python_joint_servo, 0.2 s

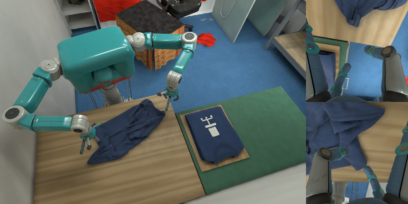R joints 83 57 -73 105 -86 88 27, 452 -206 166, -1 -2 -100, -78 -62 2, 43, tips 0 -28 123, 96 0 109, 0 29 123, -96 0 108. L joints 71 79 -64 116 -85 87 -82, 410 330 167, 0 0 -100, -70 -71 0, 40, tips 0 27 123, 95 0 110, 0 -26 123, -96 0 109. Torso joints 415. Base. Camera 890 -30 1132, -45 22 -86, 43 90 0
right.servo_j([1.455, 0.989, -1.272, 1.834, -1.504, 1.543, 0.473])
right.gripper.move(0.043)
right.move_thumb(0.000, -0.028, 0.123)
right.move_index(0.096, 0.000, 0.109)
right.move_middle(0.000, 0.029, 0.123)
right.move_ring(-0.096, 0.000, 0.108)
left.servo_j([1.239, 1.380, -1.125, 2.032, -1.487, 1.512, -1.424])
left.gripper.move(0.040)
left.move_thumb(0.000, 0.027, 0.123)
left.move_index(0.095, 0.000, 0.110)
left.move_middle(0.000, -0.026, 0.123)
left.move_ring(-0.096, 0.000, 0.109)
torso.move(0.415)
base.move(0.000, 0.000, 0.000)

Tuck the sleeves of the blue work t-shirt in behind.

right.servo_j([1.454, 0.979, -1.272, 1.805, -1.507, 1.541, 0.464])
right.gripper.move(0.044)
right.move_ring(-0.096, 0.000, 0.109)
left.move_thumb(0.000, 0.028, 0.123)
left.move_index(0.096, 0.000, 0.109)
base.move(0.000, 0.000, 0.001)
